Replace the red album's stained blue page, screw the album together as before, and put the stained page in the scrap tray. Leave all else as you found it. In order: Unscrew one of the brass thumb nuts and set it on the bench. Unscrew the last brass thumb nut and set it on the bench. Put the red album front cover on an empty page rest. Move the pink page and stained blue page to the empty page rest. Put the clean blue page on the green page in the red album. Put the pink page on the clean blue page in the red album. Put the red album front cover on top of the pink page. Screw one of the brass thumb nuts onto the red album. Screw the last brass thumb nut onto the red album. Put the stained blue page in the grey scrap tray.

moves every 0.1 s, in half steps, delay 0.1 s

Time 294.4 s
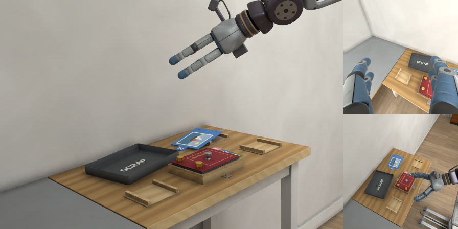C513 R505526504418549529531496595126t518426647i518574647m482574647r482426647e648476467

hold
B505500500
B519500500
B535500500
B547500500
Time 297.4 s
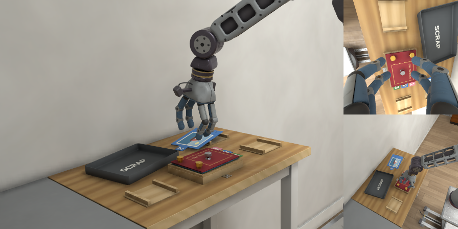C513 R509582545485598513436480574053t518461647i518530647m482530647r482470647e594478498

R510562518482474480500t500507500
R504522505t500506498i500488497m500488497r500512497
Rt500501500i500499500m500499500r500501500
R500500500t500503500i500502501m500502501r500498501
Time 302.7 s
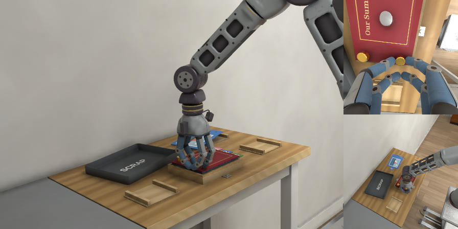C513 R508605541500600500578500437021t519481646i518518646m482508643r482492643e576485507

Rt500498500m500511502r500489502
R499500502500508500500t500501500m500507502r500493502
R496500507500550500500m500504501
R493500512500596500500r500498501
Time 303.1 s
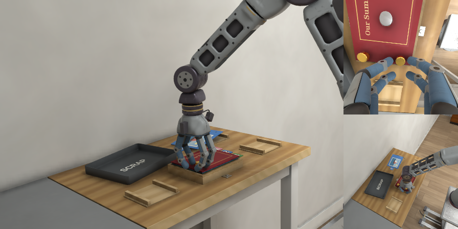C513 R508605541500600500576500436030t519477646i518522646m482520646r482480646e576485507

R491500515500622500500
R494500517501626498500
R499500521501626498500r500499500
R502500520500626500500
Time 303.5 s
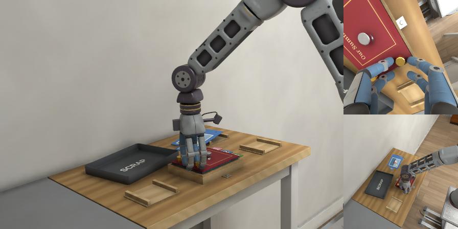C513 R506605544500600500511500401029t519478646i518522646m482522646r482478647e575486508

R508500517500628500500
R512500515500628500500
R516500512501628498500
R515500509501626498500
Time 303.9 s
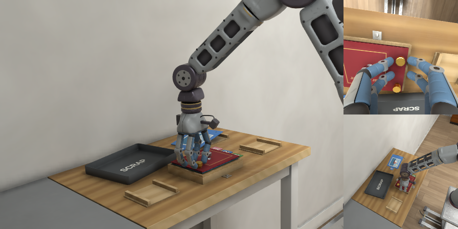C513 R508605547500600500429500429029t519478646i518522646m482522646r482478647e575487510

R516500505500626500500
R518500502500628500500
R518500497500628500500
R519500493501626498500
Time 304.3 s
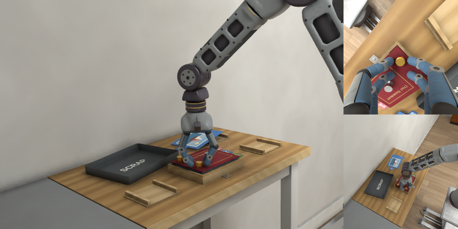C513 R511605548500600500401500511029t519478646i518522646m482522646r482477647e577486510

R516500489501626498500
R513500487500628500500
R510500483500628500500
R507498481500628500500
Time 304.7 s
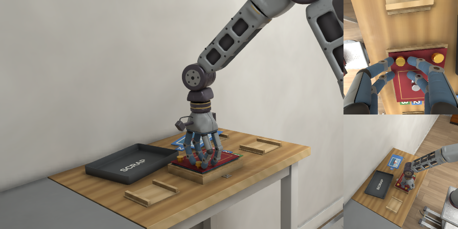C513 R515605546500600500457500590029t519478646i518522646m482522646r482477647e580484508

R500500481501626498500
R497500482501626498500
R492502483501626498500
R489500484500628500500
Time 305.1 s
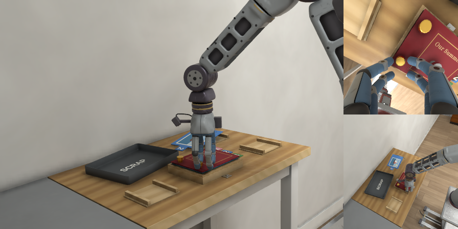C513 R515605543500600500533500595029t519478646i518522646m482522646r482477647e580484507

R484500488500628500500
R483498490500628500500t500501500i500499500m500499500r500502500
R483500494500628500500t500504500i500495500m500496500r500505500
R483500497501618498500t500504500
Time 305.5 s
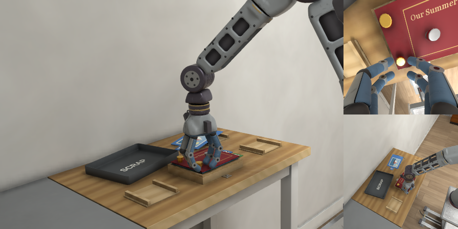C513 R512605540500600500594500533029t519478646i518522646m482522646r482478647e579484506

R488502500501576498500t500504500i500496500m500496500r500505500
R494500501500532500500t500504500i500496500m500496500r500505500
Rt500504500i500495500m500496500r500505500
Rt500499500i500501500m500496500
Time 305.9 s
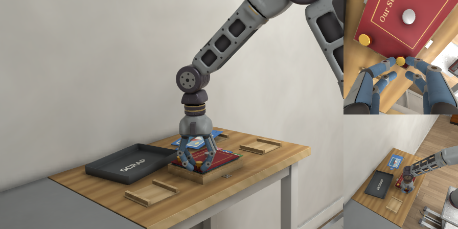C513 R510605540500600500597500477019t519483647i518518647m482517646r482484647e577485506

R503500499500492500500t500510496i500485494m500487495r500514494
R509500501500450500500t500520491i500471486m500475487r500526486
R516500500500404500500t500525488i500466481m500472483r500529482
R518500504500378500500t500523489i500469483m500479488r500521487
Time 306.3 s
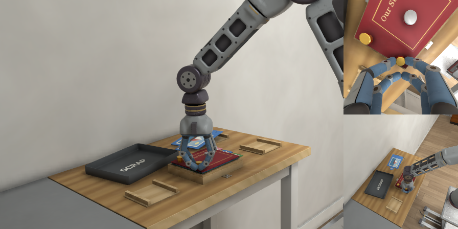C513 R510605540500600500599500490016t519484646i518515646m482506643r482495643e578485506

R517500506500374500500i500470484m500480489r500520489
R514500511500372500500t500521490i500471485m500482490r500518490
R512500515500372500500t500520491i500473486m500483491r500517491
R508500517499372502500t500519491i500474487m500484492r500516491
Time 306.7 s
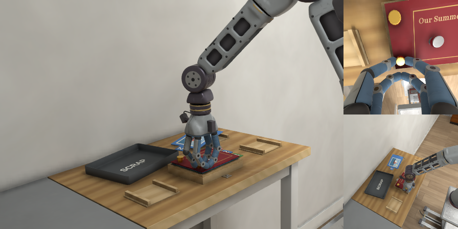C513 R514605541500600500572500570015t519485646i518515646m482506642r482496642e580484506

R506500518499374502500t500519492i500474488r500515492
R500498519500374500500t500518492i500475488m500485493
R497498520500372500500r500514493
R491500518500372500500i500476489m500486493
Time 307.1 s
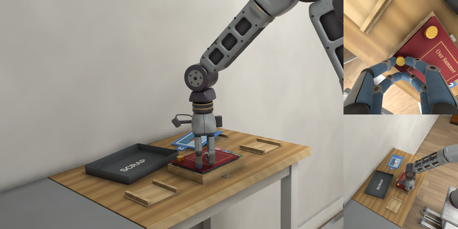C513 R515605545500600500491500600015t519485646i518515646m482506643r482496642e580484508

R488500516500372500500t500517492r500513493
R485500512500372500500
R485500509500372500500t500517493i500477490m500487494r500513494
R482498506500374500500
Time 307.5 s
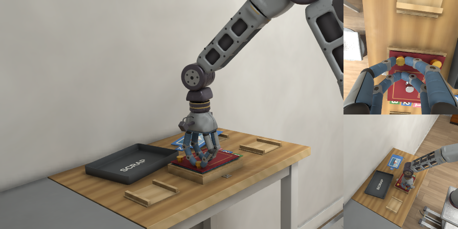C513 R513605548500600501416500555015t519484646i518515646m482506643r482495643e578485509

R481498500500374500500
R480500497500372500500t499516493i500478490m500488494r500512494
R481500493498372499500
R484500488498372499500t500515494i500479491m500489495r500510495
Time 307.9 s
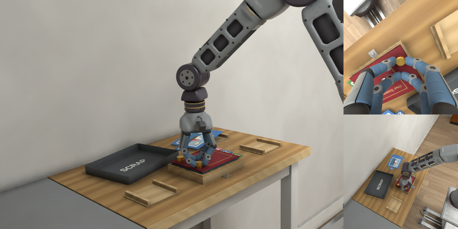C513 R509605548500600501409500458015t519485646i518516646m482506643r482495643e575486510

R488500485499372502500t500514494i500480491m500490495
R492500483499374502500
R494500482500374500500i500481492r500509495
R500500481500372500500
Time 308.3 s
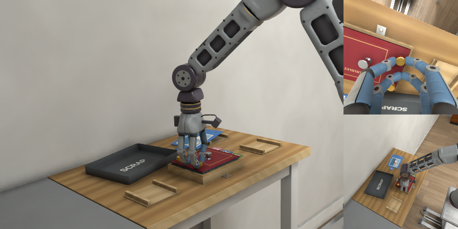C513 R506605545500600500476500403015t519484646i518516646m482507643r482495643e575487509

R504500482500372500500
R508500484500374500500
R509500485500382500500t500511496i500485494m500493497r500507497
R508500491500422500500t500504499i500495498m500498499r500503499
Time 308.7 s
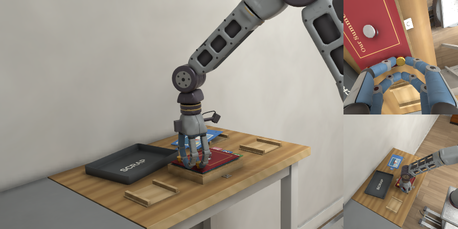C513 R507605542500600501551501414015t519485646i518516646m482506643r482495643e575486507

R502500497500468500500t500499500i500500501m500501500r500499500
R500500500i500501500
Rt500499500r500499500
Ri500500499m500501500r500499500
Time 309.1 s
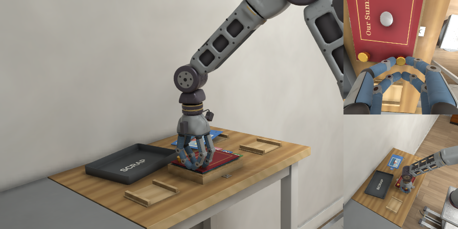C513 R508605541500600501577501437020t519483647i518518647m482508643r482493643e576485507

Rt500497500i500502500m500503500r500497500
Rt500493499i500506499m500509501r500490501
Rt500495500i500506500m500511502r500488502
Rt500498500i500503500m500510502r500489502
R499500502500508500500m500506502r500493502
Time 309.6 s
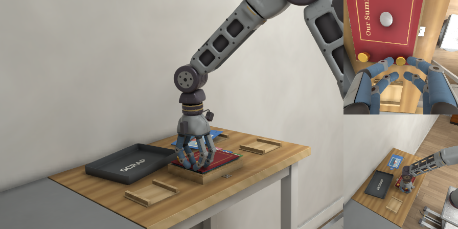C513 R508605541500600501577501437030t519477646i518522646m482516644r482485644e576485507

R494500506500548500500i500499500
R491500511500594500500m500502501r500498501
R491500515500622500500
R496500518500628500500r500499500
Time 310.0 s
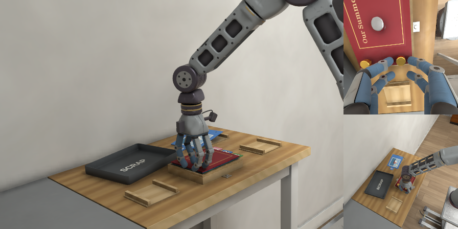C513 R507605542500600501553501415030t519477647i518523646m482521646r482479646e575486507

R499500521500628500500
R503500518500626500500
R507500516500626500500
R512500515500626500500
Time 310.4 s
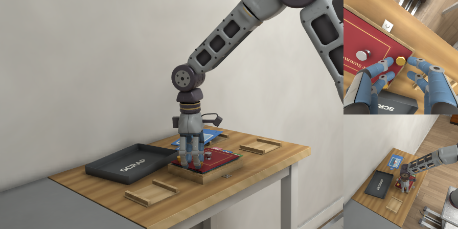C513 R507605546500600500467500406030t519477647i518522646m482522647r482478646e575487509

R515500514500628500500
R517500510501628498500
R518500504501626498500
R519500500500626500500
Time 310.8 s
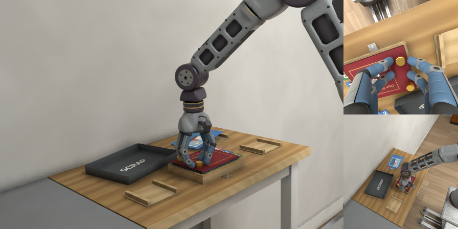C513 R509605548500600500406500467030t519477647i518522646m482522647r482478646e576486510

R518500497500628500500
R516500493500628500500
R515500488500626500500
R514500485500626500500
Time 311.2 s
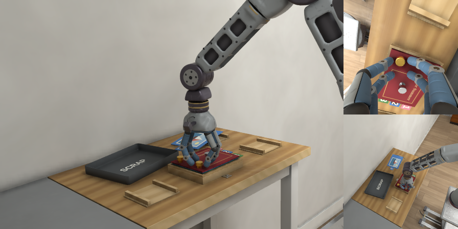C513 R513605548500600500415500553030t519477647i518522646m482522647r482478646e578485509

R510500483501628498500
R506500483501628498500
R500500481500628500500
R497500482500626500500
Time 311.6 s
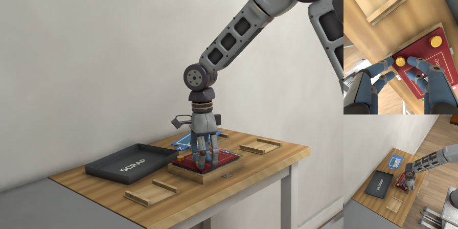C513 R515605544500600501489499599030t519477647i518522646m482522647r482478646e580484507

R493500481500626500500
R489500484500628500500
R484500488500628500500
R482500491501628498500t500502500i500499500m500498500r500501500
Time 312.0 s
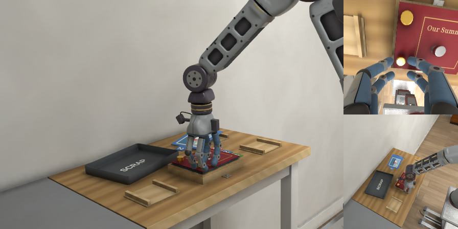C513 R514605541500600500571500571030t519477647i518522646m482522647r482478646e580484506

R482500496501626498500t500505500i500496500m500495500r500505500
R484500500500618500500t500505500i500496500m500495500
R490500501500578500500t500505500i500496500m500495500r500505500
R496500500500532500500t500505500i500496500m500495500r500505500
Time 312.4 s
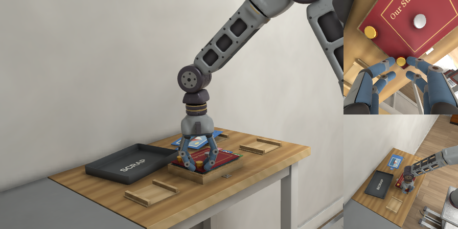C513 R510605540500600500600500491023t519481647i518520646m482518647r482481646e578484506

Rt500504500i500495500m500496500r500505500
Rt500505498i500493498m500493498r500506498
R501500498500500500500t500515493i500478490m500480490r500520491
Rt500523488i500468483m500471483r500528484
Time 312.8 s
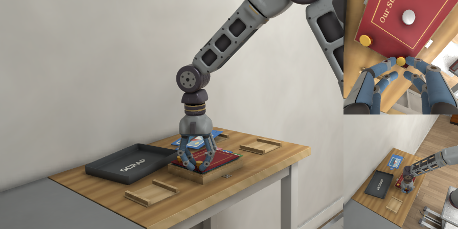C513 R510605540500600500597500477018t519484647i518518647m482513646r482487646e577485506

R504500500500474500500t500518491i500474487m500482490r500517490
R512500500500426500500t500517492i500476489m500486493r500513493
R518498502500388500500t500515493i500477490m500487494r500512494
R518498504500374500500m500488494
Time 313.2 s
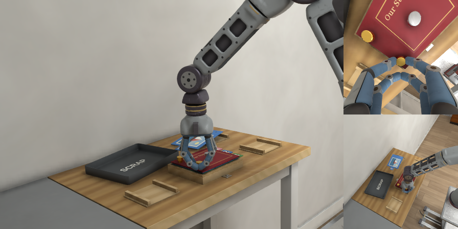C513 R511605539500600500600500510015t519485646i518516646m482505642r482494643e579484506

R517500510500372500500i500478490
R515500514500372500500
R511498516500374500500
R507498519500374500500
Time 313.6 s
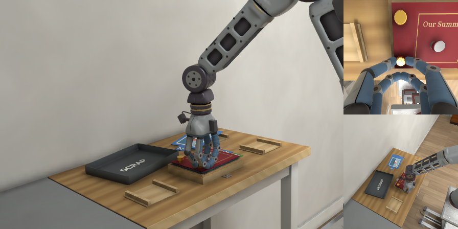C513 R514605541500600501563499577015t519485646i518516646m482505643r482494643e580484506

R502498520500372500500
R497500520500372500500
R494500517500372500500
R492498516500374500500
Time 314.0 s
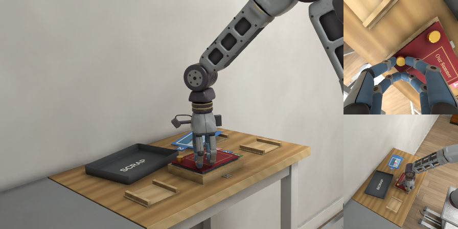C513 R515605545500600501479499598015t519485646i518516646m482505643r482494643e580484508

R487498513500374500500
R484498511500372500500
R481500507498372499500
R481500505498372499500
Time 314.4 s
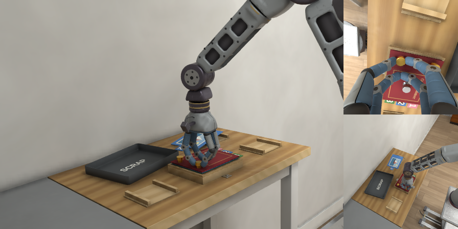C513 R513605548500600501411499545015t519485646i518516646m482505643r482494643e578485509

R481500500500372500500
R483498494500374500500
R483498490500374500500
R484498488500372500500
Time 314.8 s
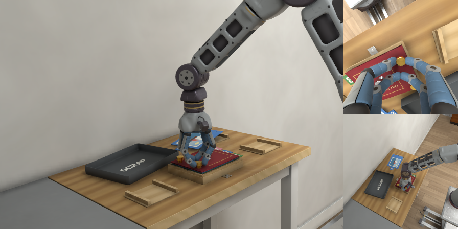C513 R509605548500600501409500458015t519485646i518516646m482505643r482494643e576486510

R488498485500372500500
R492500483498374499500
R497500482498374499500
R501498479500372500500
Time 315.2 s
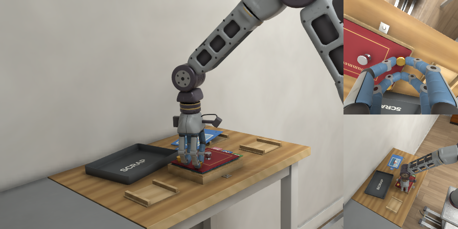C513 R506605545500600501476501403015t519485646i518516646m482505643r482494643e575487509

R507498481500372500500
R510498483500372500500
R510500487500400500500t500508497i500488496m500494497r500506497
R504500493500448500500t500499500i500499500m500499500r500501500
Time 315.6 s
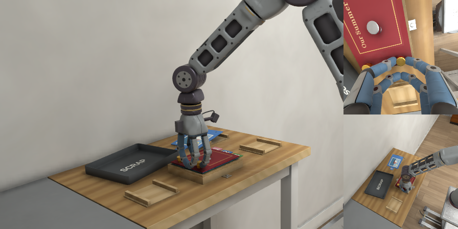C513 R507605541500600501561501421015t519485646i518516646m482505643r482494643e576486507

Ri500501500m500501500r500499500
hold
R500500500500500500500t500500499i500500499m500501500
Rt500499500i500501500r500499500
